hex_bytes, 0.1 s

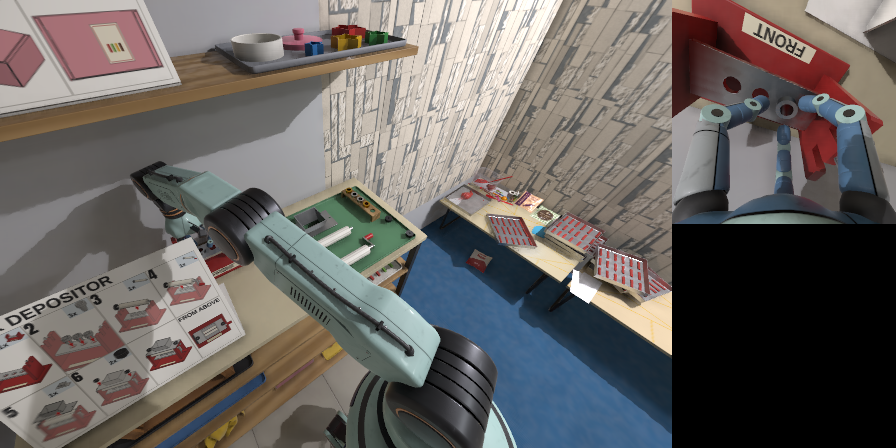R -426 609 477, 1 100 -1, -89 1 -46, 39, tips 0 -27 147, 24 14 146, -24 13 147. Base. Camera 1543, 0 73 69, 100 0 0

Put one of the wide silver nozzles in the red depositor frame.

7FF7FB71E800800800B22800800800800800800800800800800800800
